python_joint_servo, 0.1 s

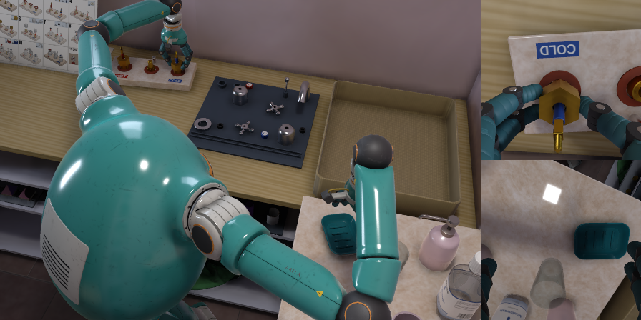R joints 10 94 42 127 -67 111 166, 303 -383 254, 0 1 -100, 50 87 0, 126, tips 0 -75 146, 12 74 147, -12 74 147. L joints 60 84 -39 69 -91 87 125, 503 561 72, 0 -1 -100, -59 81 -1, 32, tips 0 24 145, 12 -26 146, -12 -25 147. Torso joints 424. Base. Camera -335 -725 1187, 46 51 -73, 75 -66 1
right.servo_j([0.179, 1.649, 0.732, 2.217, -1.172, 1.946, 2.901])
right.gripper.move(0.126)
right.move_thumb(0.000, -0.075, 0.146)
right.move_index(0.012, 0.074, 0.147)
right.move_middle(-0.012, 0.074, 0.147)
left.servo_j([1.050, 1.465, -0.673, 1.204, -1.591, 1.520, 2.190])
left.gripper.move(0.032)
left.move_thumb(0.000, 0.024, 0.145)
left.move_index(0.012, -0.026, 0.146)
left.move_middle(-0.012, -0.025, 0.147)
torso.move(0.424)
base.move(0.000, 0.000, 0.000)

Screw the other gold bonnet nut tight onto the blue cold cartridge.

left.servo_j([1.057, 1.463, -0.678, 1.199, -1.592, 1.525, 1.700])
left.gripper.move(0.017)
left.move_thumb(0.000, 0.009, 0.139)
left.move_index(0.012, -0.013, 0.142)
left.move_middle(-0.012, -0.011, 0.142)
